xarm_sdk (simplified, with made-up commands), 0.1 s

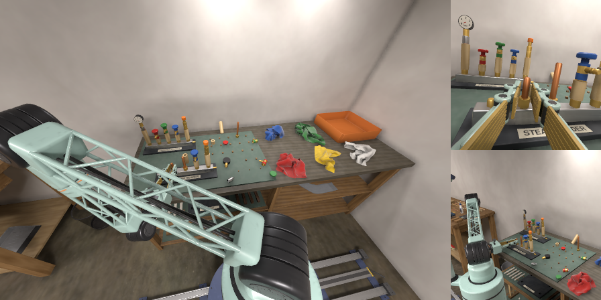R 676 -46 101, 63 -78 0, -78 -63 0, 23. Base. Head -45 41. Camera 39 150 766, 53 -53 -66, -71 -70 0
arm.set_servo_cartesian([675.7, -45.5, 101.1, -41.9, -89.9, 170.8])
arm.set_gripper_position(113)
base.move(0.0, 0.0, 0.0)
head.move(-45.4, 41.4)

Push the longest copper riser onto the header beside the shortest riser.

arm.set_servo_cartesian([665.8, -32.7, 111.1, 78.8, -89.5, 50.6])
base.move(-0.1, -0.1, 0.0)
